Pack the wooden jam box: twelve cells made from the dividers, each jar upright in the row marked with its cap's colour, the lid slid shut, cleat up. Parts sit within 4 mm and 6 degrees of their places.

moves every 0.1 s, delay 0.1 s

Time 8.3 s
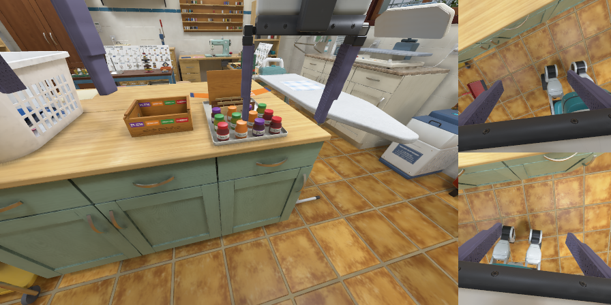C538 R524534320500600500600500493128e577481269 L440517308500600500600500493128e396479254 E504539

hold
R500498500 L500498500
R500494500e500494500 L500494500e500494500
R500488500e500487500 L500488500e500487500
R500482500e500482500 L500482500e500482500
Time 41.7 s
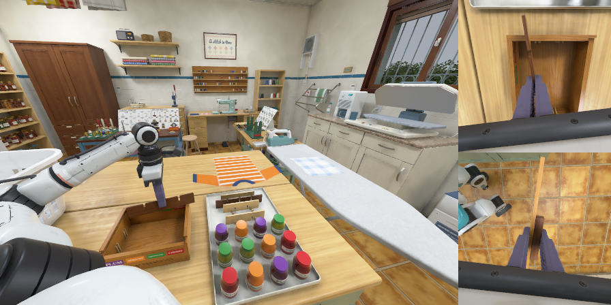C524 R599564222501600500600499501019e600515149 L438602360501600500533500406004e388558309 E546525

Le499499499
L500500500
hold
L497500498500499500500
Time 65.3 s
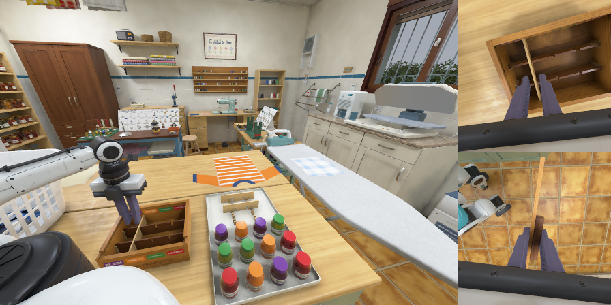C524 R599564222501600500600499501019e600515149 L419606347500600501600500505020e377547284 E546525

L533496514499519500500
L539503517500518500500
L542505518500518500500e516501540
L543505517500518500500
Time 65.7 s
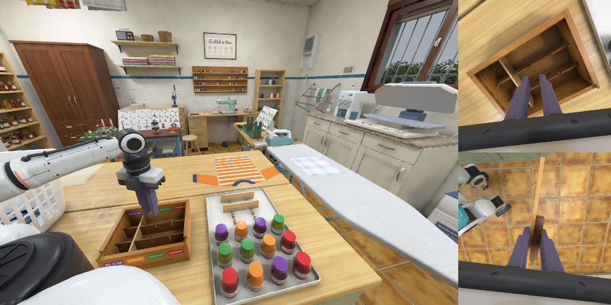C524 R599564222501600500600499501019e600515149 L434605353500600500597500477020e381545298 E546525

L543504518500518500500
L542505517500518500500
L542505517501518499500
L543505518501518499500
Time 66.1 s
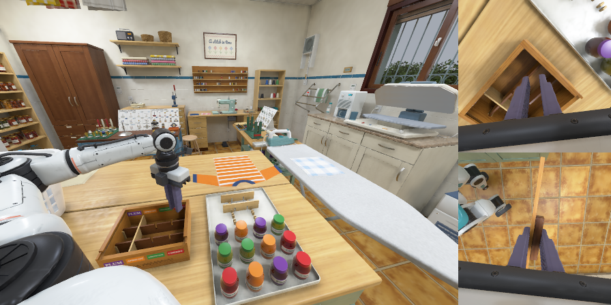C524 R599564222501600500600499501019e600515149 L453607360499600499587500452020e391545316 E546525

L543505518501518500500
L543505518501517500500
L542505518500517499500
L542505517500518499500
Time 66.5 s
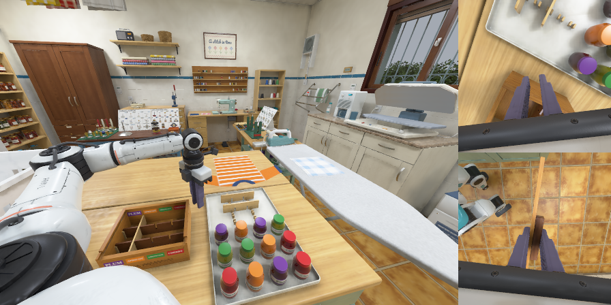C524 R599564222501600500600499501019e600515149 L472609368499600500572500430020e404545330 E546525

L543505517501518500500
L543504518501518500500e539499521
L542504518501518499500e540498518
L542504518501518499500e541500516
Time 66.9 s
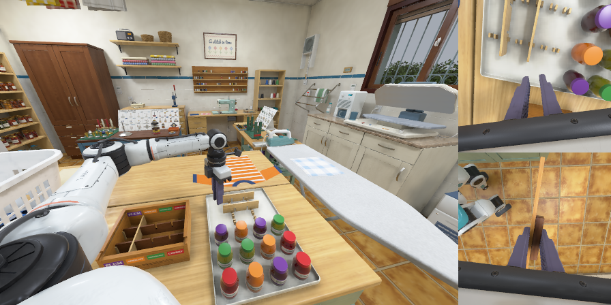C524 R599565222501600500600499501019e600515149 L490612376499600499550500413020e422546340 E546525

L542505518501517500500e543501513
L541504517501517500500
L534504514501514499500
L523503510501510499500
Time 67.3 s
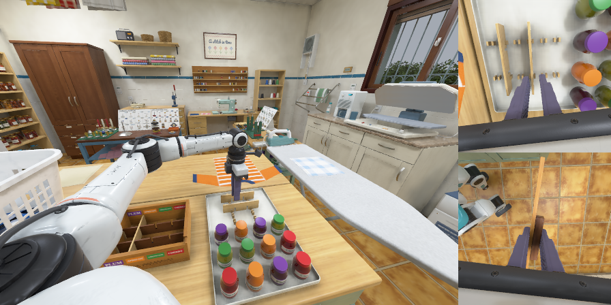C524 R599564222500600500600500501019e600515149 L508613383499600499525500403020e441545346 E546525

L513501506501505500500
L505500503501502500500
hold
hold
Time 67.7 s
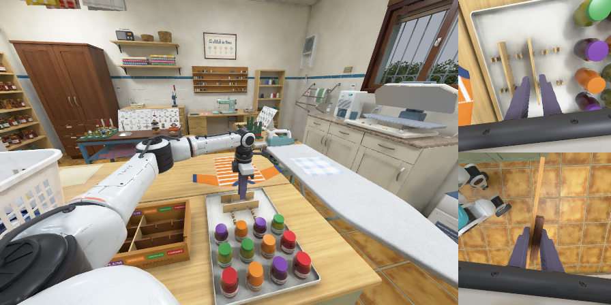C524 R599564222501600500600500501019e600515149 L513614385500600500518500402020e449546347 E546525

hold
L500507500
L499515500
L499525500
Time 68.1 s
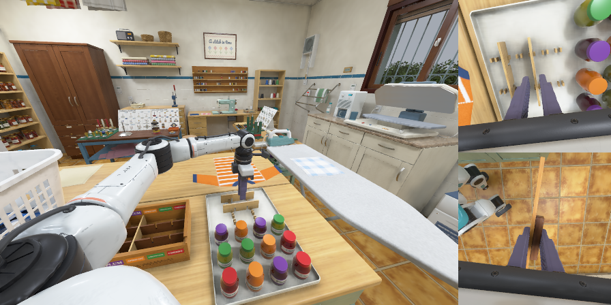C524 R599564222500600500600500501019e600515149 L513616385500600501519501402020e449546347 E546525

L499530500
L500526500
L500518500
L500509500
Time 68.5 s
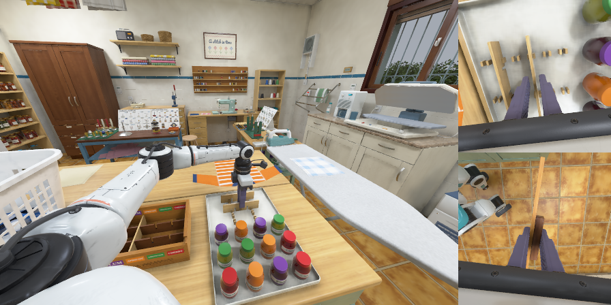C524 R599564222500600500600500501019e600515149 L513627385500600500519500402020e449551347 E546525

L500503500
hold
L500500500500500500480
hold
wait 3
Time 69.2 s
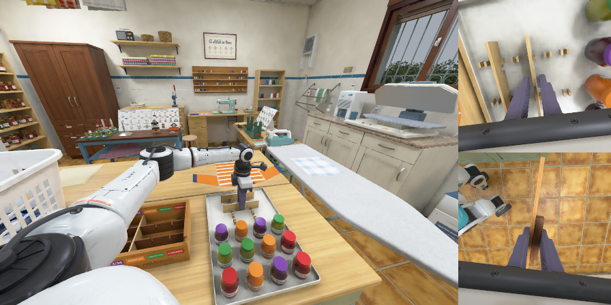C524 R599564222500600500600500501019e600515149 L513628385500600500519501402020e449552347 E546525

hold
L500498500
L500491500
L500482500e497490500
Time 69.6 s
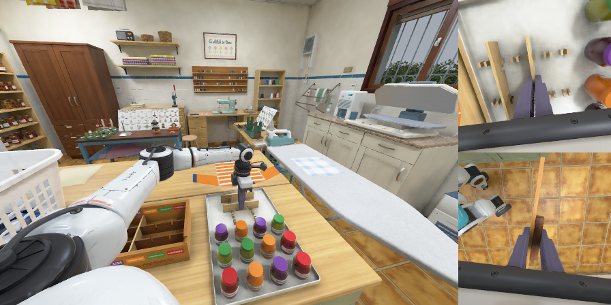C524 R599564222500600500600500501019e600515149 L513628385500600500519500402004e449552347 E546525

L500467500500499500500e499486501
L500455500499497500500e499482501
L497451499499491500500
L493455497500485500500
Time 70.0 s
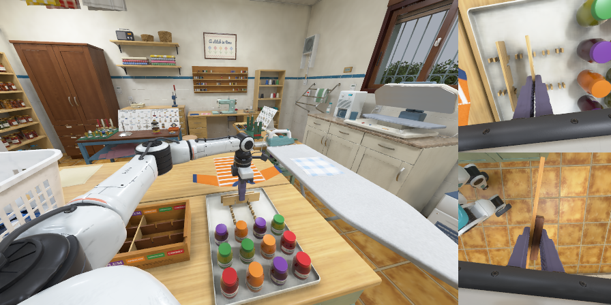C524 R599564222501600500600499501019e600515149 L513615385500600500520500402004e448546347 E546525

L483468492500482500500
L472482487499481500500
L463493483499481500500
L457499481499482500500
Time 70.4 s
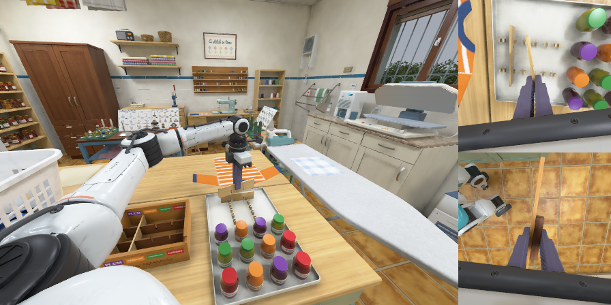C524 R599564222500600500600500501019e600515149 L506600382501600501545500411004e440541346 E546525

L454501479499482500500
L454502479499482501500
L454502479499482501500
L454502479499482500500
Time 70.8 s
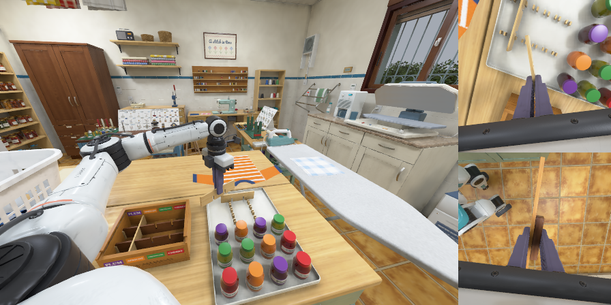C524 R599564222500600500600500501019e600515149 L487600373500600501568500426004e420543340 E546525

L453502479499481500500
L453502479499481500500
L454502479499482500500
Re500500499 L454502479499482501500e467505464
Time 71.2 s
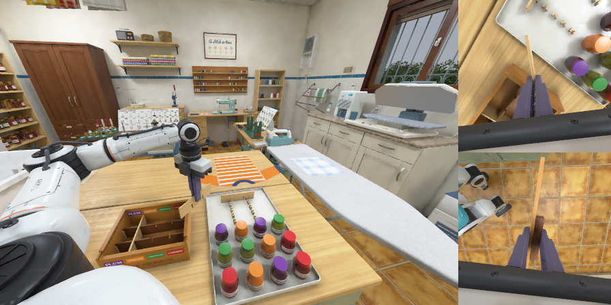C524 R599564222500600500600500501019e600515149 L466601364501600501586500448004e401544327 E546525

L454502479499482501500e469507462
L454502479499482500500e472507459
L455502480499482500500e475506458
L458502481499483500500e481505461
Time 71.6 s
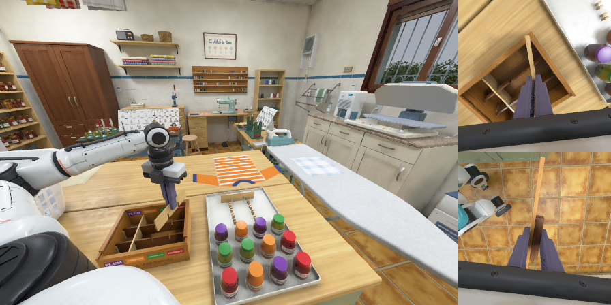C524 R599564222500600500600500501019e600515149 L446602355501600501596500474004e387547310 E546525

L468501486499488501500
L480500491500492501500
L490500496
hold
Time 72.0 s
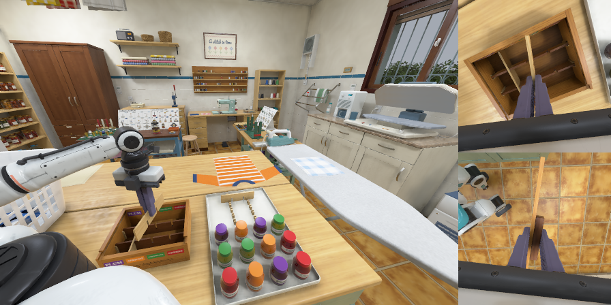C524 R599564222500600500600500501019e600515149 L432602349500600500600500493004e380548296 E546525

hold
hold
L500508500
L500516500500499500500
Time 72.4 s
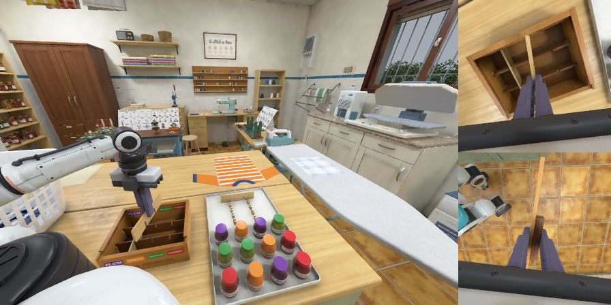C524 R599564222501600500600500501019e600515149 L431602349500600500600500494004e380548296 E546525

L500520500500496500500
L500520500500492500500
L500517500500488500500
L500515500500485499500e499503497
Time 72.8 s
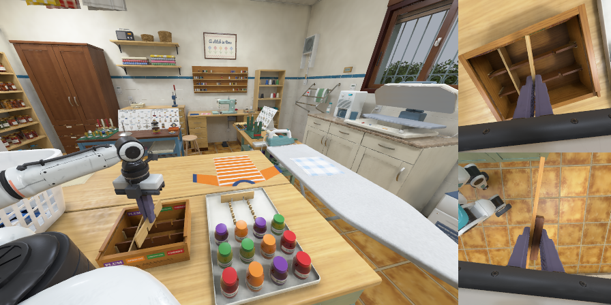C524 R599564222500600500600500501019e600515149 L431610349500600500600500500004e380548295 E546525

L500516500501487499500e500503498
L500518500501492500500e501502500
L500518499500496500500
L500516500
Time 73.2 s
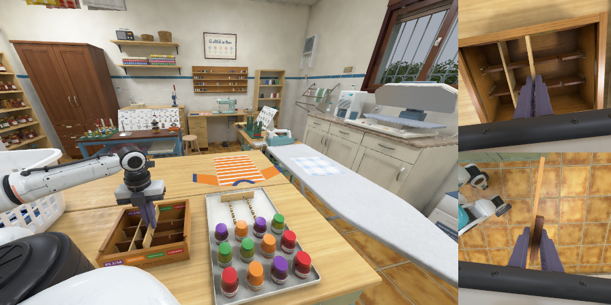C524 R599564222500600500600500501019e600515149 L431617349500600500598500518004e379548294 E546525

L500515500
L500513500
L500513500
L500513500
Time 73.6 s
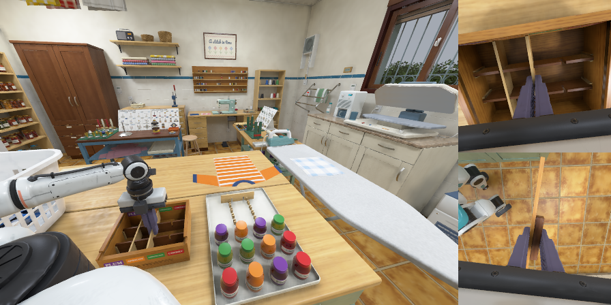C524 R599564222500600500600500501019e600515149 L431624349500600500598500519004e380548295 E546525

L500508500
hold
hold
L500501500500500500516
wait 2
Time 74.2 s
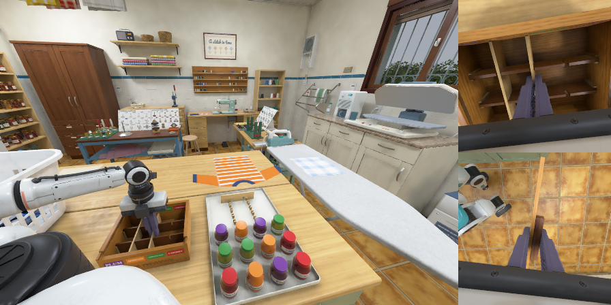C524 R599564222500600500600500501019e600515149 L431628349500600500598500519004e380548295 E546525

hold
hold
hold
L500498500
L500492500
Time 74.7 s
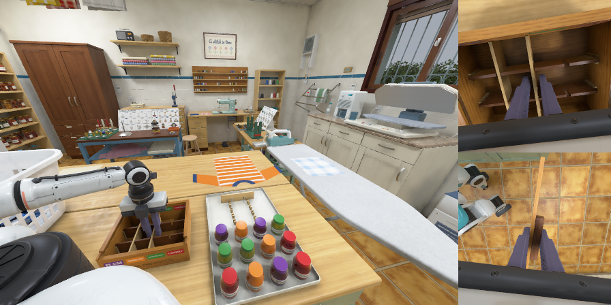C524 R599564222500600500600500501019e600515149 L431628349500600500598500519020e380548295 E546525

L500483500e499503497
L500470500500502500500e499503497
L500459501500504500500e501501501
L503458502500510500500e501500504
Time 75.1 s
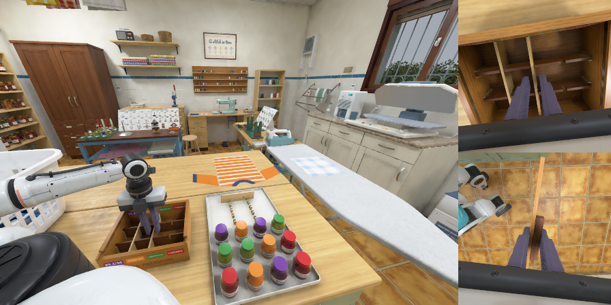C524 R599564222500600499600500501019e600515149 L431620349500600500598499518020e379548294 E546525

L507464504500515500500e504500511
L514476509499518501500
L522489515499518501500
L529499520500518500500
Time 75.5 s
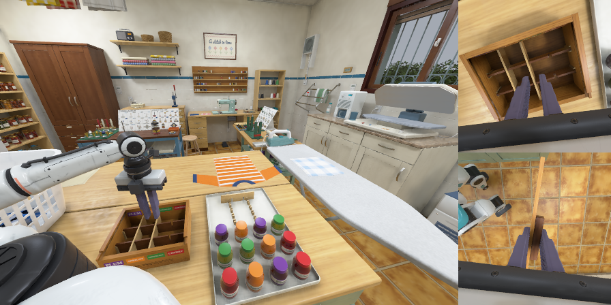C524 R599564222501600500600499501019e600515149 L435605351500600500600500498020e381549299 E546525

L533503523500518500500
L535505523500518500500
L536505523500518500500
L535505524501518500500
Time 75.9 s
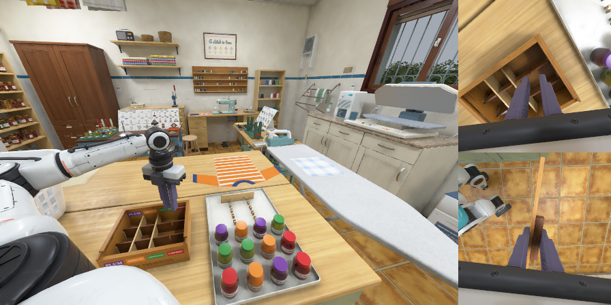C524 R599565222501600500600499501019e600515149 L449606360500600499596500471020e390546314 E546525

L535505524501518499500
L535505523501517499500
L535505524501517500500
L535505524501518500500
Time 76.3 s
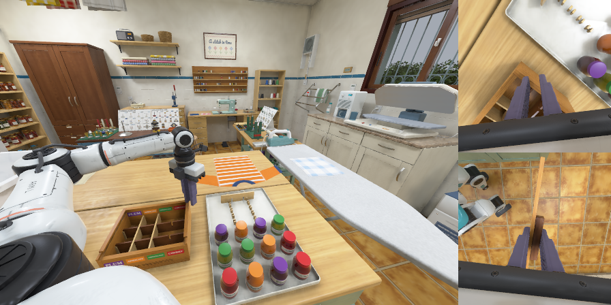C524 R599565222501600500600499501019e600515149 L464608370500600499584499446020e402545328 E546525

L536504524501518500500
L535504523501518500500
L535505523501518500500
Re499500500 L535505524501518499500e538497517
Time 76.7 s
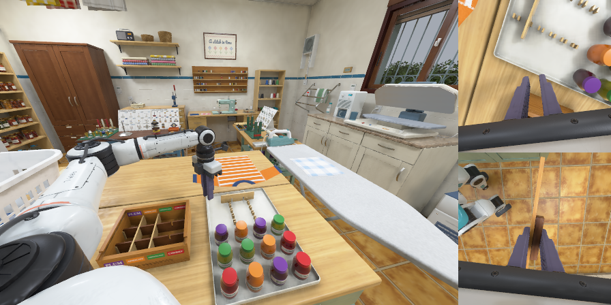C524 R599565222501600500600499501019e600515149 L480610380500600500566500425020e418545339 E546525

L535505524501518499500
L535504524501517500500
R500499500 L535505524501517500500
L534505523501517500500
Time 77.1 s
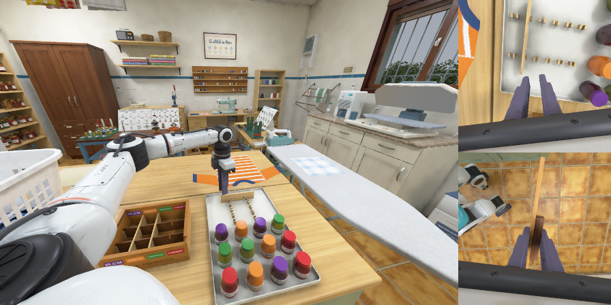C524 R599564222501600500600499501019e600515149 L495612391500600499544500410020e436544345 E546525

L532504522501516499500
L524503517501512499500
L515502511501508500500
L507501506
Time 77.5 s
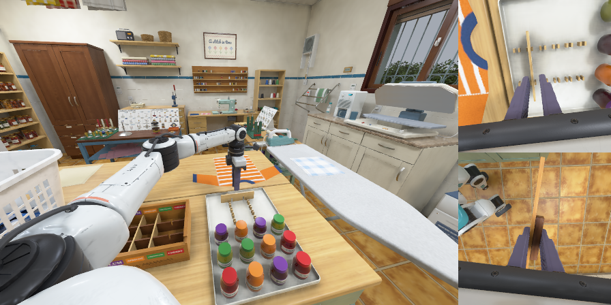C524 R599564222501600500600499501019e600515149 L509613399500600499522499402020e455545347 E546525

L502500502501501500500
hold
hold
hold
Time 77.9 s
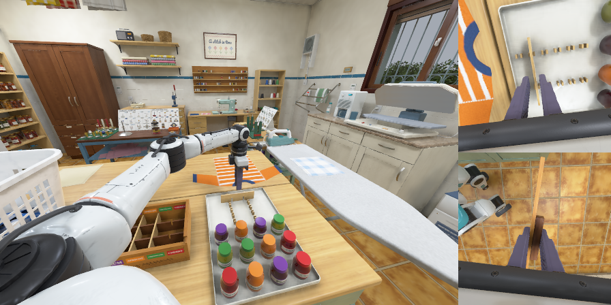C524 R599564222501600500600500501019e600515149 L511614401500600500519500402020e458545347 E546525

hold
L499507500
L499515500
L500524500
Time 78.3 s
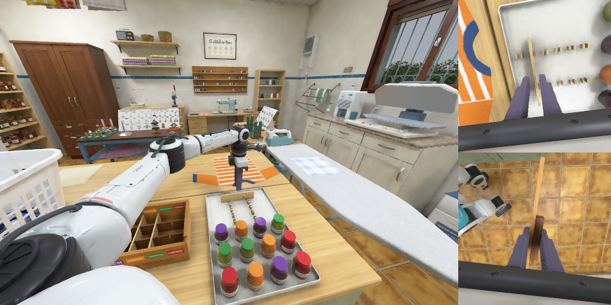C524 R599564222500600500600500501019e600515149 L510616401500600500519500402020e458546347 E546525

L500529500e501509499
L500526500
L500518500
L500509500
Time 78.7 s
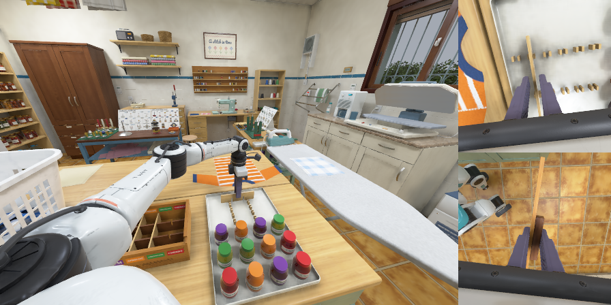C524 R599564222501600500600499501019e600515149 L510627401500600500519500402020e459550347 E546525

L500503500
hold
L500500500500500500480
hold
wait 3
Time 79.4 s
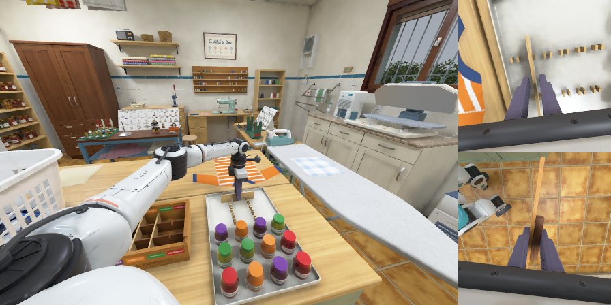C524 R599564222500600500600500501019e600515149 L510628401500600500519500402020e459551347 E546525

hold
L500498500
L500491500
L500482500
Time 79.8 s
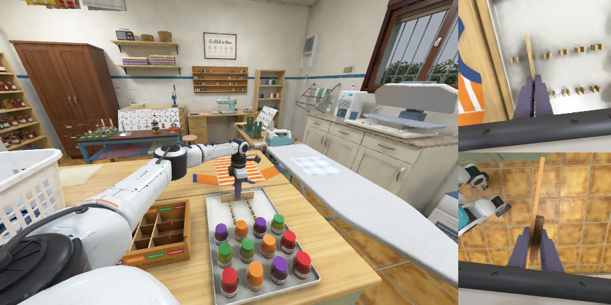C524 R599564222500600500600500501019e600515149 L510628400500600500519500402004e459551347 E546525

L500468500500499500500
L499456500500497500500
L498452499500491500500
L496456496499485500500
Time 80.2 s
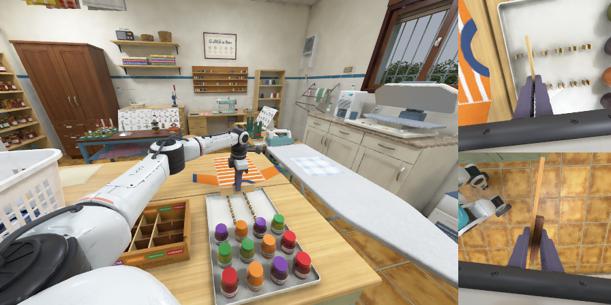C524 R599564222500600500600500501019e600515149 L510615401500600501521500402004e457546347 E546525

L488468490499482500500e483484500
L479481484500481500500
L471492478500481500500
L466498475499482500500
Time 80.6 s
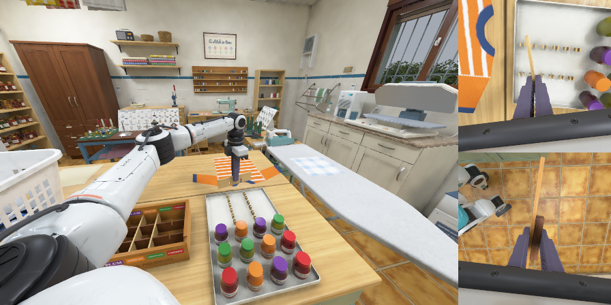C524 R599564222500600500600500501019e600515149 L505600397500600501545501411004e448539347 E546525

L464501473498482500500
L464502471498482500500
L463502471499482500500
L463502471499481500500
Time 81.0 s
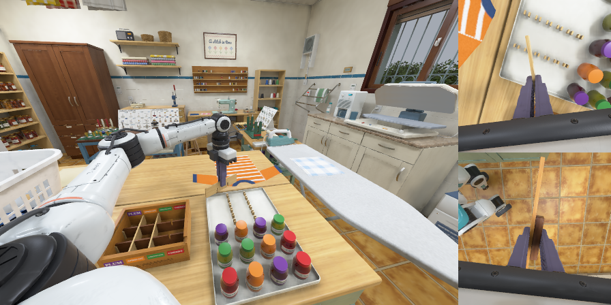C524 R599564222500600500600500501019e600515149 L490600385500600501568500426004e428541343 E546525

L463502471499481500500
L462502471499482500500
L462503471499482500500
L463503471498482500500
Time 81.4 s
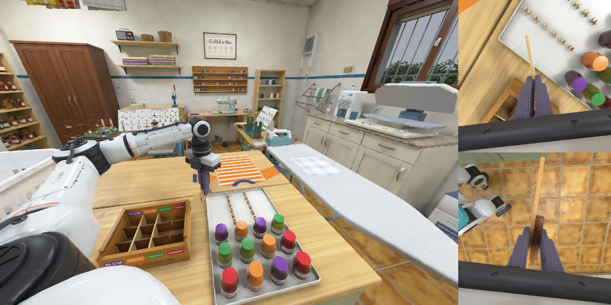C524 R599564222500600500600500501019e600515149 L474601373501600501585500448004e410543334 E546525

L463502471498482500500
Re500500500 L463502471499481500500e469508468
L464502472499482501500
L467501474499484501500
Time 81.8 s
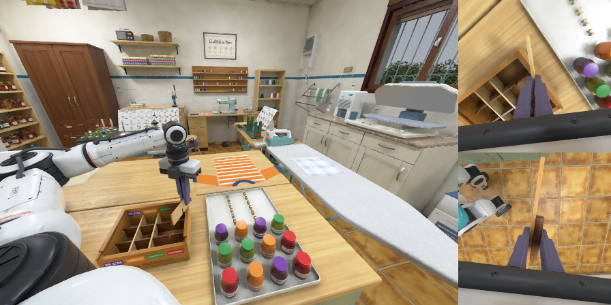C524 R599564222500600500600500501019e600515149 L457602361501600501597500474004e394546320 E546525

L474501480499487500500
L483501487499492500500
L492501494499496501500
hold
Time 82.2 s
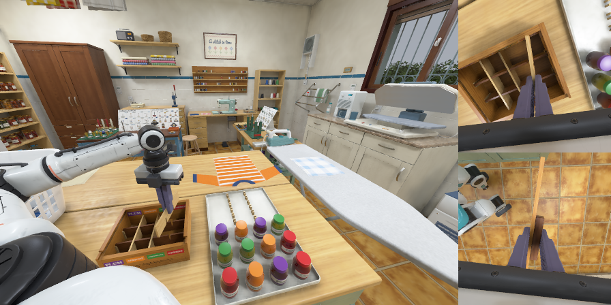C524 R599564222500600500600500501019e600515149 L446602352501600500600499493004e386548309 E546525

L500500500500500500500
hold
hold
L500507501
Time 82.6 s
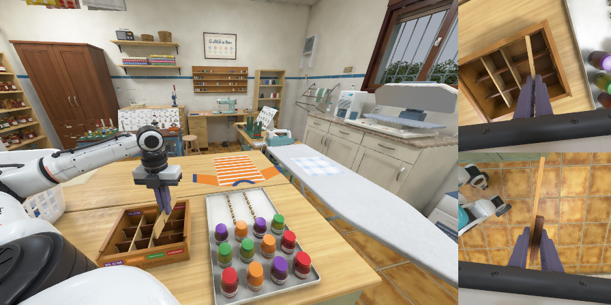C524 R599564222500600500600500501019e600515149 L446602351500600500600500494004e386548308 E546525

L500515501
L500520500500497500500
L500520499501492500500
L500517500501487500500e498502497
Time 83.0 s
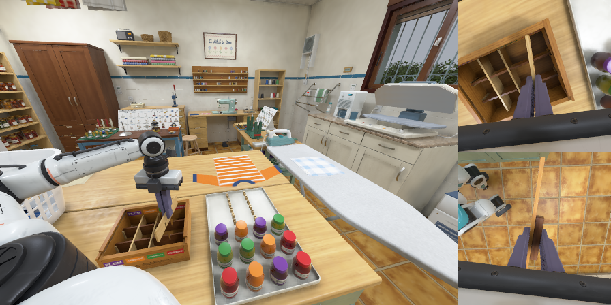C524 R599564222500600500600500501019e600515149 L446608351500600500600500496004e385548308 E546525

L500515500500485500500e499504498
L499516500500488500500
L500518500500492499500
L500518500
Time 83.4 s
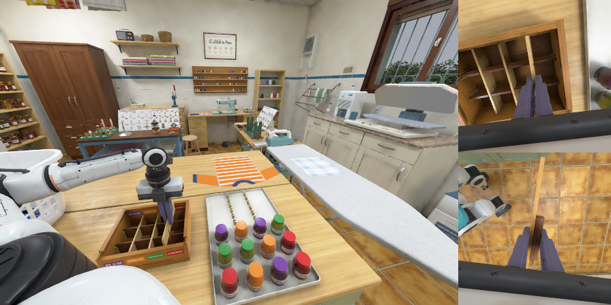C524 R599564222501600500600499501019e600515149 L446616351500600500599500515004e385549307 E546525

L500516500500499500500
L500514500
L500513500
L500514500
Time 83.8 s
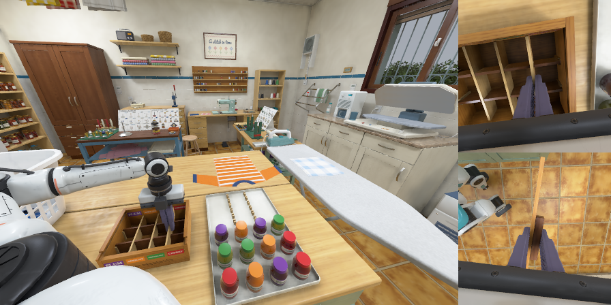C524 R599565222500600500600500501019e600515149 L446623351500600500598500519004e385548307 E546525

L500513500
L500508500
hold
hold
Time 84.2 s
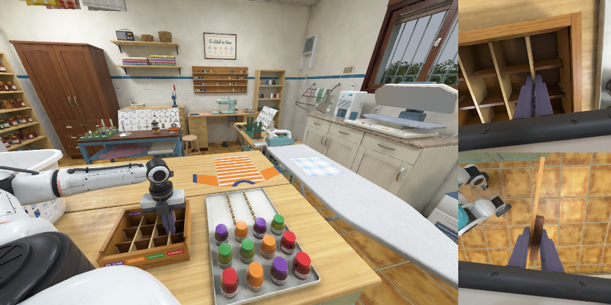C524 R599565222500600500600500501019e600515149 L446628351500600500598500519004e386548308 E546525

hold
L500500500
hold
hold
hold
L500500500500500500516
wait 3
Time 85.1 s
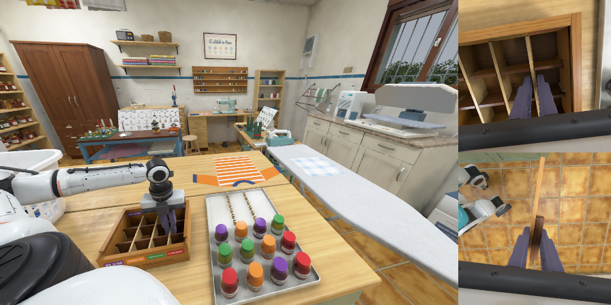C524 R599565222500600500600500501019e600515149 L446628351500600500598500519020e386548308 E546525

L500498500
L500492500
L500482500
L500469500500499500500
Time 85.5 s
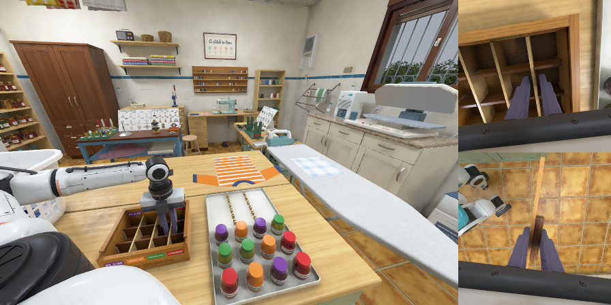C524 R599565222500600500600500501019e600515149 L446625351500600500598500519020e385548308 E546525

L502459500500497500538
L506455499500494500500
L516462498500491500500
L532480496499490501500
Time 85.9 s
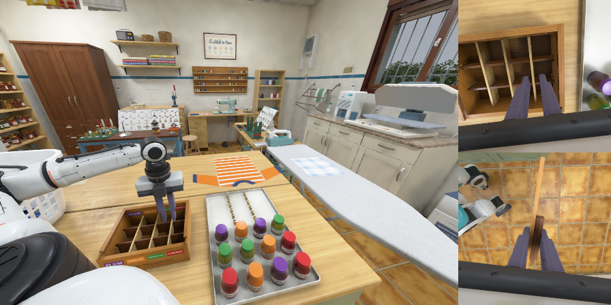C524 R599565222501600500600499501019e600515149 L448608351501600501597499525020e385548307 E546525

L545496496499490501500
L550504495500490500500
L549506495500490499500
L549506495500491499500
